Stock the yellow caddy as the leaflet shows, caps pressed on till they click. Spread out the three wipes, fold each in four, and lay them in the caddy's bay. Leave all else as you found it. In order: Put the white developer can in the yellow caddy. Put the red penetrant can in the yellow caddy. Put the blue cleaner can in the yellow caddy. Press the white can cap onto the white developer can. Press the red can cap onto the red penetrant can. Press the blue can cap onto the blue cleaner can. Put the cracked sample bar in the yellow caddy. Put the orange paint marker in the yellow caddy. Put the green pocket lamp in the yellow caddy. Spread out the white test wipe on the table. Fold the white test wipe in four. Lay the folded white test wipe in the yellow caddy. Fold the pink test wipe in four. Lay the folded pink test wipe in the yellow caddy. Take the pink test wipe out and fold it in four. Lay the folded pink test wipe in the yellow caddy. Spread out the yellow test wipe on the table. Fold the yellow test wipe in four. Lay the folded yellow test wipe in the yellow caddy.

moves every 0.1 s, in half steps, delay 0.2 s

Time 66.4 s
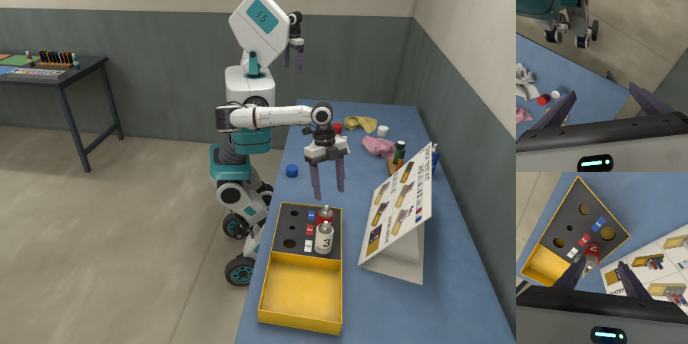C535 R559680480517595475587497549082e475628511 L545662732500600500457500590128e489627770

R535496551490470489500
R534496550490470489504
R534496552492470490500
R536496553492470490504
R536494553490470489500
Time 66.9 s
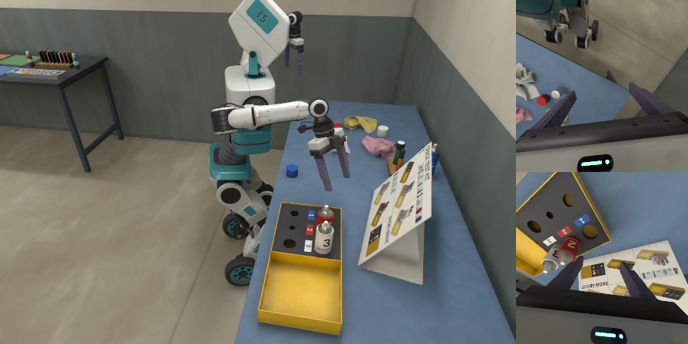C535 R569679495533591474569495572089e472630511 L545662732500600500457500590128e489627770

R536494553490468489504e504518493
R536496553492468490500
R536496553492470490504
R535496551491474492500
R536496549494478494500
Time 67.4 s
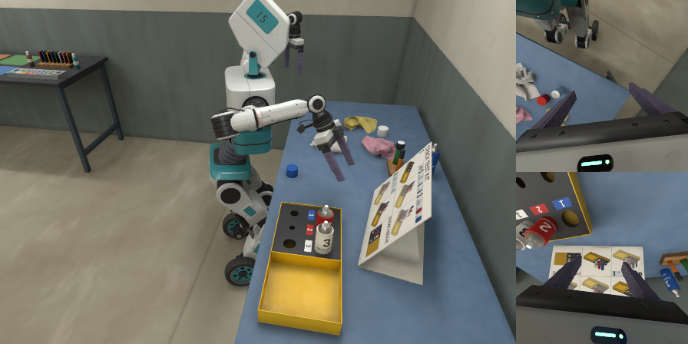C535 R579677509548584477545498589101e473633510 L545662732500600500457500590128e489628770

R538498545496484495500
R540500542498488496505
R541500540499492497500
R542500539501494498503
R542500539501494498500
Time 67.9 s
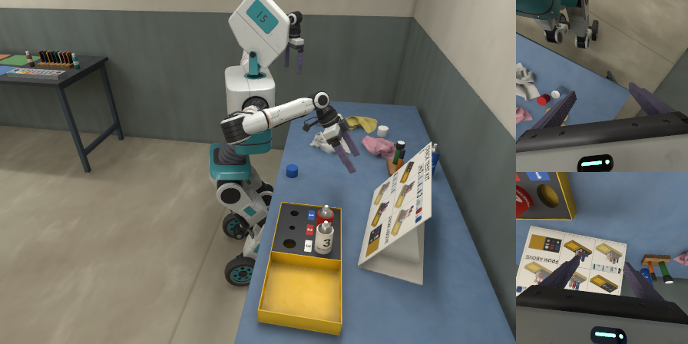C535 R589677522555582481532501595106e484636506 L545662732500600500457500590128e489628770

R542500539501494498500
R542500539499494497500e573548487
R542500539499492497505e587572490
R539500537
R536500533501496498500e614620515
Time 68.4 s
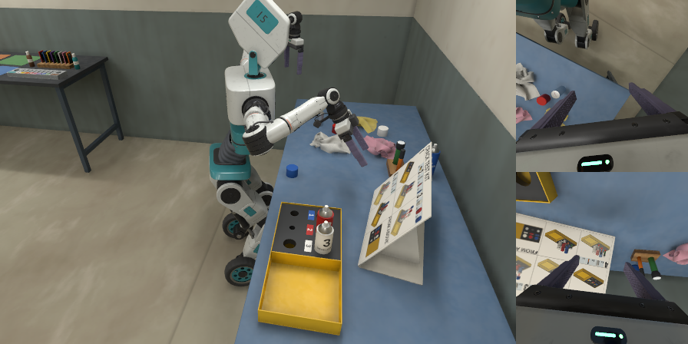C535 R601677533557581485526500597114e504648502 L545662732500600500457500590128e489628770

R538502534501494498500e602594532
R540498539498494499505e587556534
R541500540498494499500e566520529
R541500540499494497500e550504525
R541498540499494497500e548508525
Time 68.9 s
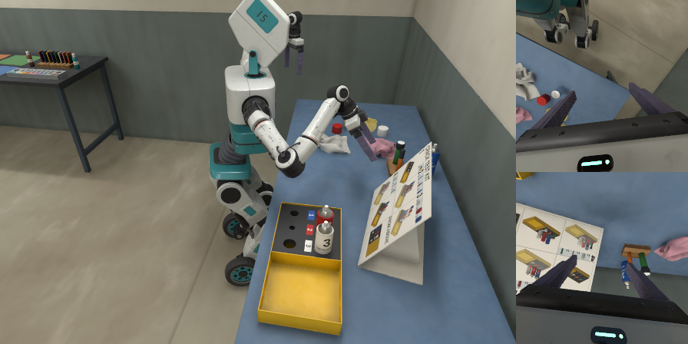C535 R611677543558581488521500598119e530669509 L545663732500600500457500590128e489628770

R540498539499494497505e545504526
R541500538499494497500e538500522
R541500538499494497500e541504529
R542500539501492498500e540510530
R542500539501492498504e539504532
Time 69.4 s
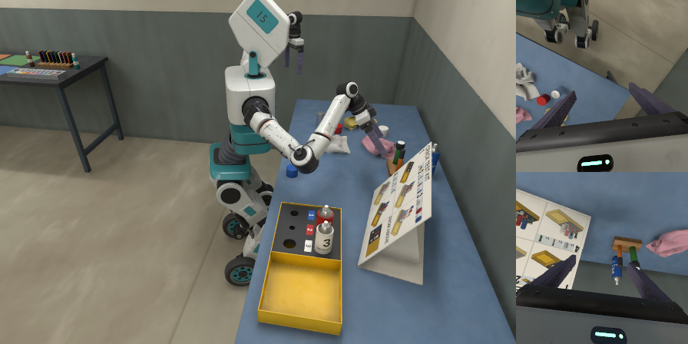C535 R623677554560580491515500599124e542670517 L545662732500600500457500590128e489628770

R540500535499494497500
R540500530499496497500
R538500522
R536502514500498500500
R534502508
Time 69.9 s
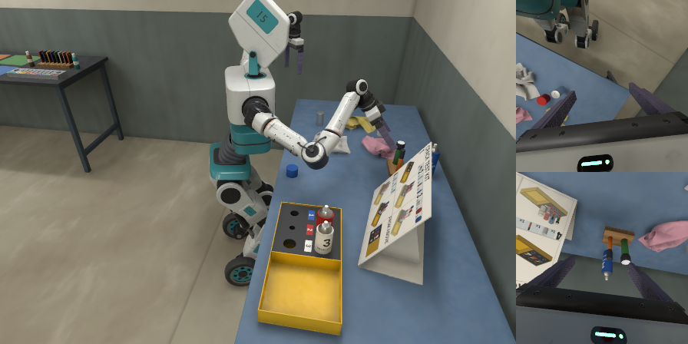C535 R633677562561579494511500599128e550671524 L545662732500600500457500590128e489628770

R535504507501498498500
R536502505
R535502504
R535502504
R535502504500498500500
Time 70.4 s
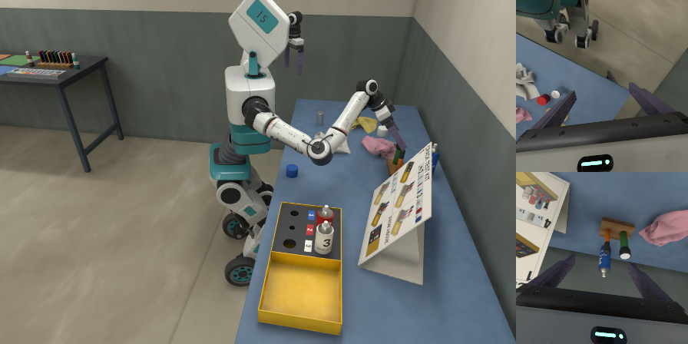C535 R644678564561579495509500600128e557670530 L545662732500600500457500590128e489628770

R536502505
R535504504
R535502504
R534500506499498497500
R534502506
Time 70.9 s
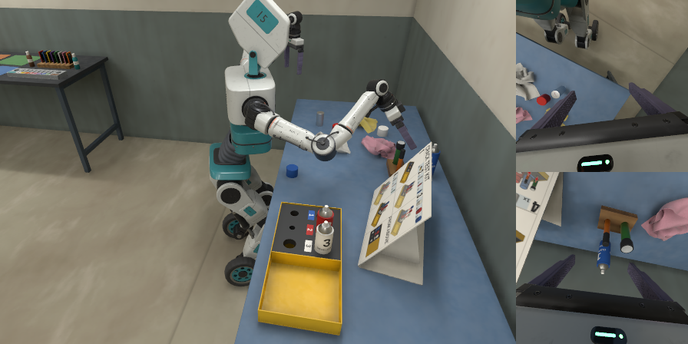C535 R653678565561579495508500600128e561669536 L545662732500600500457500590128e489628770

R536504505
R536502505
R535502504
R532502505500498500500
R529502503
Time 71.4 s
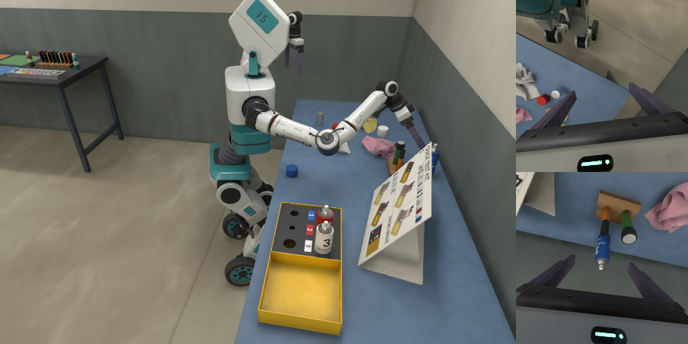C535 R663679567561579496507500600128e565666542 L545662732500600500457500590128e489628770

R521502503
R513500501
R506500501
hold
hold
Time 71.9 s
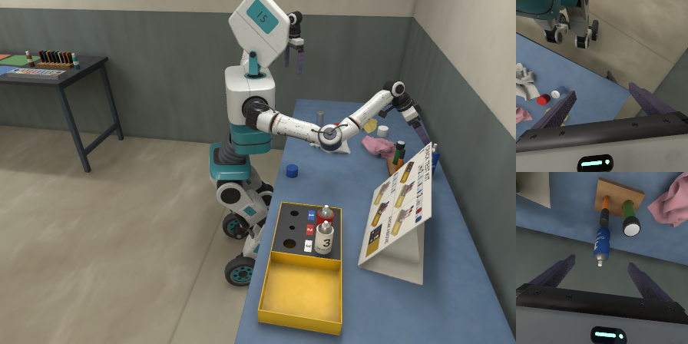C535 R668679568561579496507500600128e567665545 L545662732500600500457500590128e489628770

R503504499
R505506499
R507512500
R510516499
R512520500
R514520499
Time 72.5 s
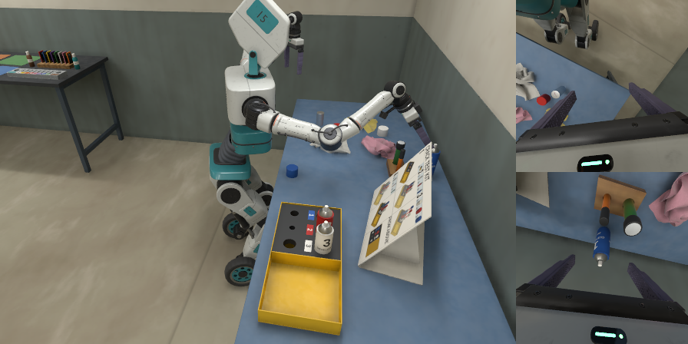C535 R669681567561579496507500600128e568665546 L545662732500600500457500590128e489628770

R514520499
R514520499
R513520498
R513522498
R514522499
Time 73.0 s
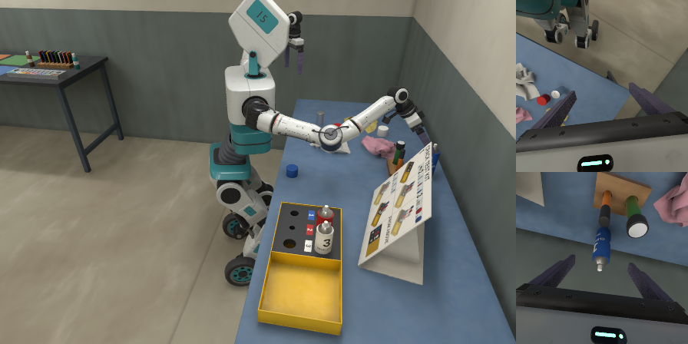C535 R673687567561579496507500600128e568667548 L545662732500600500457500590128e489628770

R514522499
R514520499
R513520498500500500496
R513518498
R513518498501500498491
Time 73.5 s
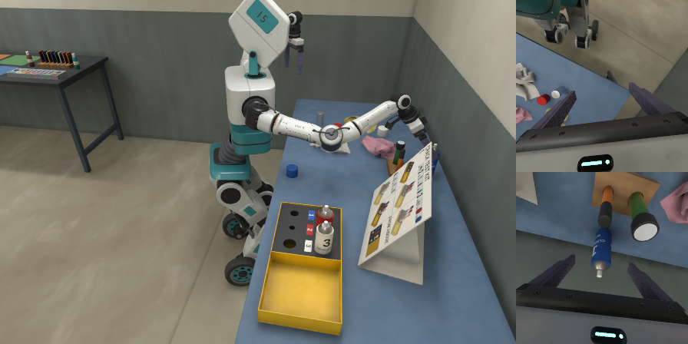C535 R677693567561579496507500600128e569668550 L545662732500600500457500590128e489628770

R513516498
R512516500500500500495
R512516500
R512516500498500499496
R513516498
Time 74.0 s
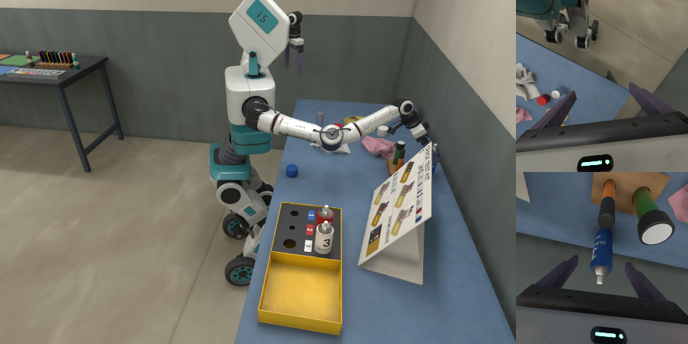C535 R681698567561579497506499600114e570668553 L545662732500600500457500590128e489628770

R512518500500500500495
R512516500
R512516500500500500495
R510516499
R509514501
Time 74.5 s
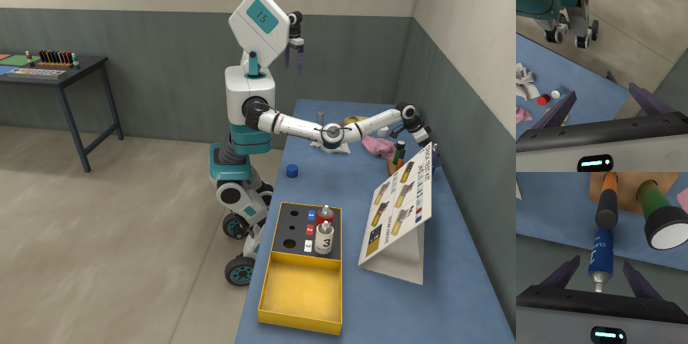C535 R684703566561579496506500600100e571668556 L545662732500600500457500590128e489628770

R507508500
R504504500
R500502500
hold
hold
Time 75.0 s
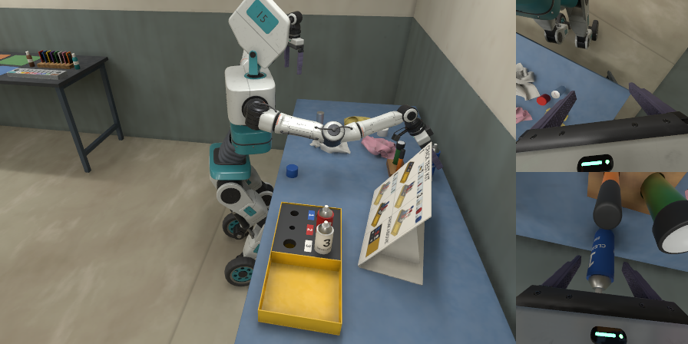C535 R686705566561579496506500600100e572668558 L545662732500600500457500590128e489628770

hold
R500500500500500500460
R500500500500500500460
R500500500500500500460
hold
R500500500500500500460
R500500500500500500460
R500500500500500500460
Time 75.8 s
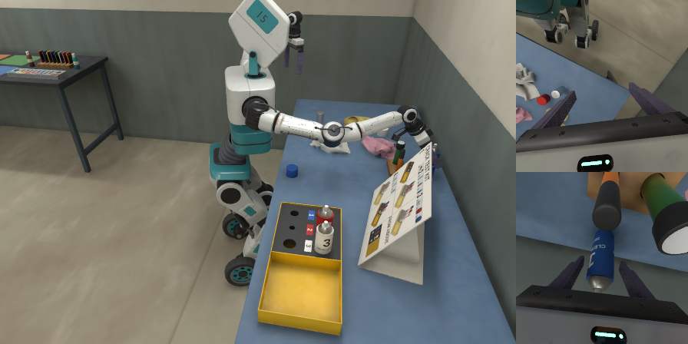C535 R686705566561579496506500600064e572668558 L545662732500600500457500590128e489628770

R500500500500500500490
R500500500500500500490
R500500500500500500490
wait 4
R500496500
R498490499
R497482501
R496474500
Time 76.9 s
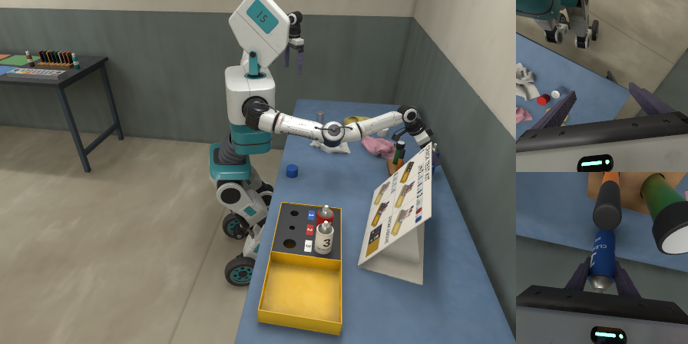C535 R686705566561579496506500600051e572668558 L545662732500600500457500590128e489628770

R495470501
R495466501
R493464500
R490464501
R487464502
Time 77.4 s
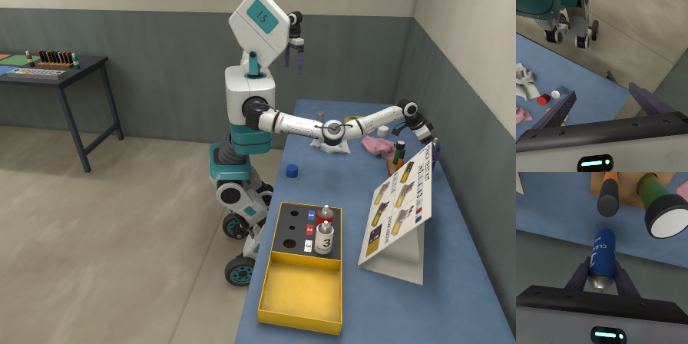C535 R684698566561579496506500600051e572666557 L545662732500600500457500590128e489628770

R487460502
R486456501
R483456502
R483456502
R485458503
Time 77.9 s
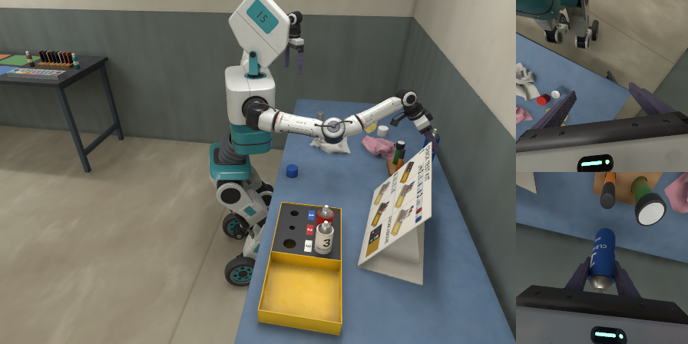C535 R680686567561579496507500600051e571661554 L545662732500600500457500590128e489628770

R485458503
R485456503
R483458502
R480460502e500494500
R476464502e497496494
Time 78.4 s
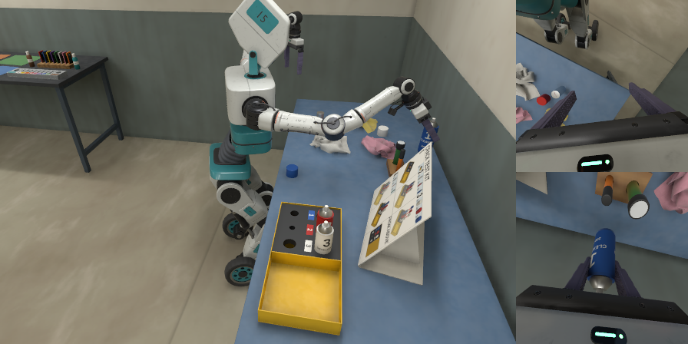C535 R676674567561579496506500600051e571657552 L545662732500600500457500590128e489628770

R471472502
R464476498
R461480500
R459484499
R457484498
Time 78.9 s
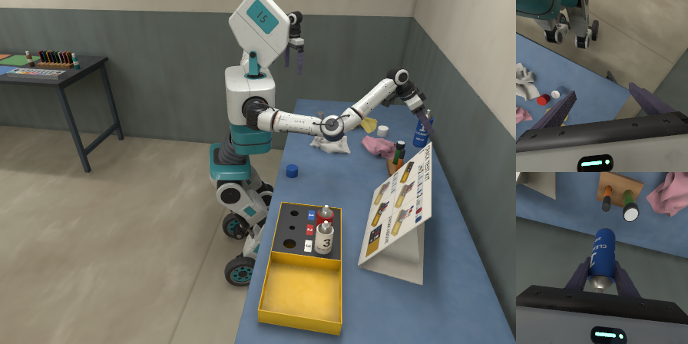C535 R667667567562579496506500600051e569657548 L545662732500600500457500590128e489628770

R456486500
R456488500
R453494498
R449498500
R447502499
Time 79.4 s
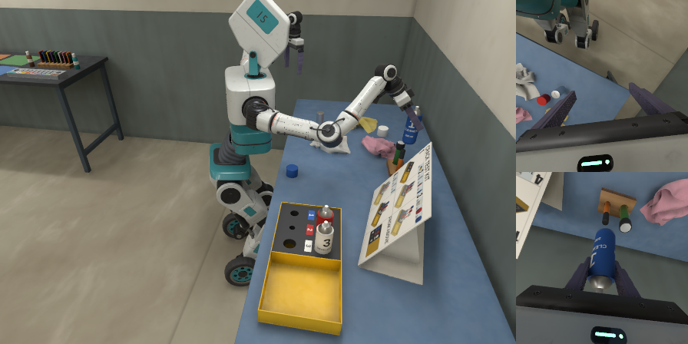C535 R655664567562579496507500600051e565660540 L545662732500600500457500590128e489628770

R445506498
R445508498e475504464
R446512497
R446520494502502501500
R448528490e474526473
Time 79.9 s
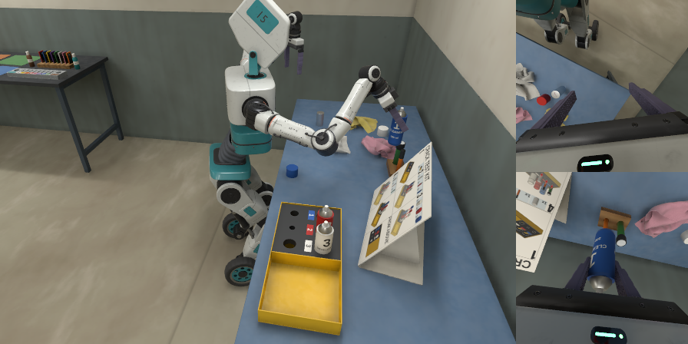C535 R640665566562578496506500600051e558663531 L545662732500600500457500590128e489628770

R447534488499502502500
R446538485499504502500
R448536481502506501500
R449534477501508503500
R449530468499514502500
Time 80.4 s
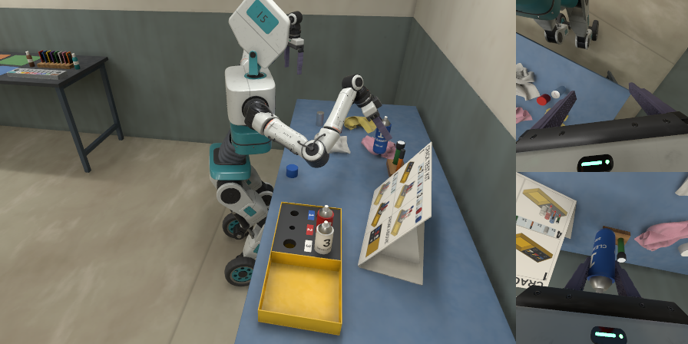C535 R626675563562578494510500599051e548670521 L545662732500600500457500590128e489628770

R450526462499520502500
R452520456502524501500
R452518451502526501500
R450518450499526502500
R450518450499526502500
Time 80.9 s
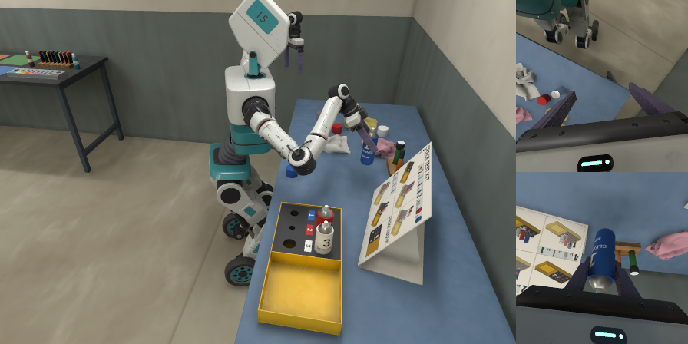C535 R612682552560579483529499596051e535669512 L545662732500600500457500590128e489628770

R452518451499526502500
R449518452499528502500
R449518452500528500500
R450516450500526500500
R450516450501526503500
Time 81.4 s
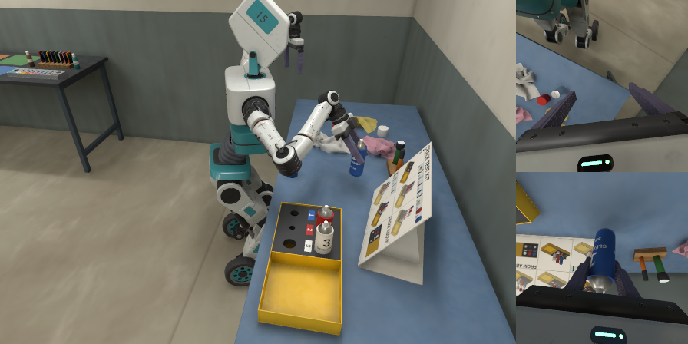C535 R598687538553579468552500585051e520663505 L545662732500600500457500590128e489628770

R451512453501528503500
R454506457500530500500
R455502458500532500500
R456498456500534500500
R458496457499534502500
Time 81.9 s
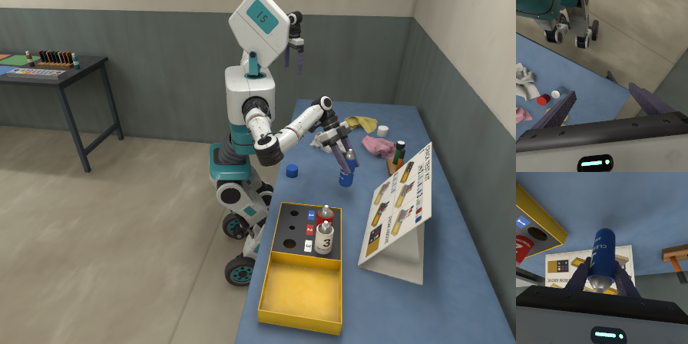C535 R586690525542579455574499568051e506651502 L545662732500600500457500590128e489628770

R457496459499534502500
R457496459500534500500
R457494459500534500500
R459494460500534500500e484476504
R461496463500532500500e478466506
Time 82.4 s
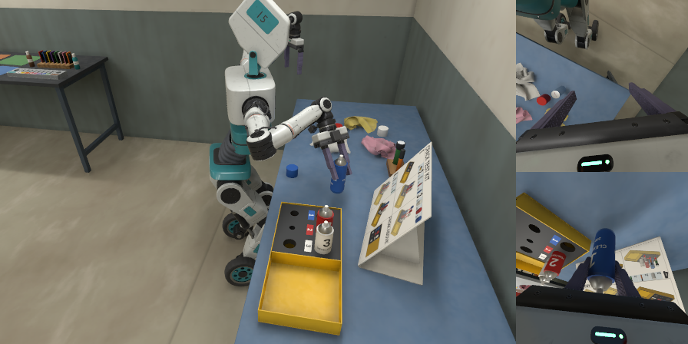C535 R574689513525579444591500541051e501646502 L545662732500600500457500590128e489628770

R467496469500526500500e479462508
R477496480499518502500e487470506
R485498489499510502500e493480505
R493498496500504500500e495488504
R498498499
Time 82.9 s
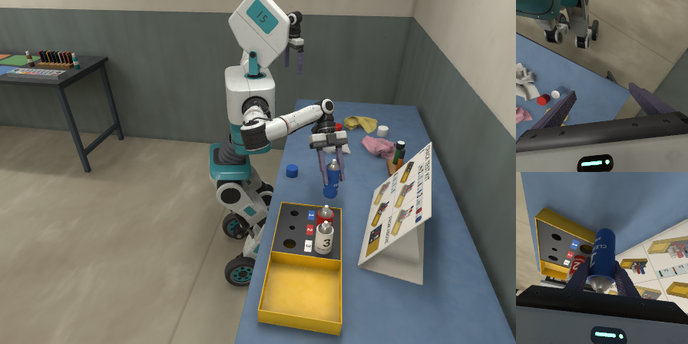C535 R566689506512579440598500520051e496638504 L545662732500600500457500590128e489628770

hold
hold
R497498494
R495498485e482478508
R491498476e470462515
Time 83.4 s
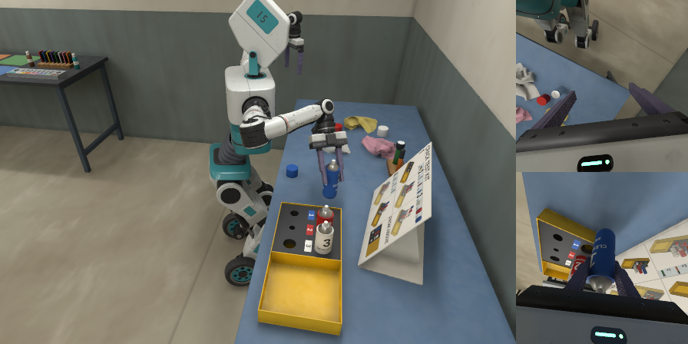C535 R566689506512579440598500520051e496638504 L545662732500600500457500590128e489628770

R488498470e463464516
R486498464
R485498459
R485498459
R484498460
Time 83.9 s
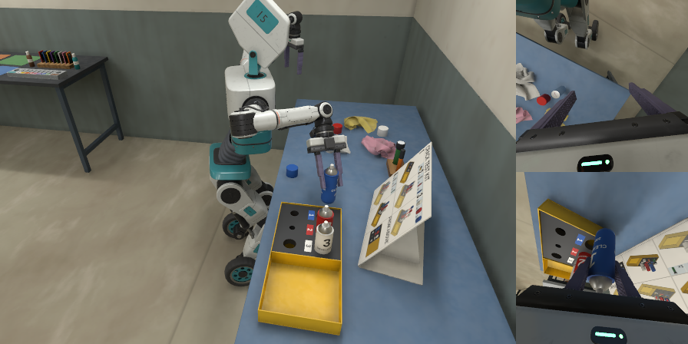C535 R563689496512579440598500520051e485629508 L545662732500600500457500590128e489628770

R485498461
R485498461
R488500465
R490502469
R492506474
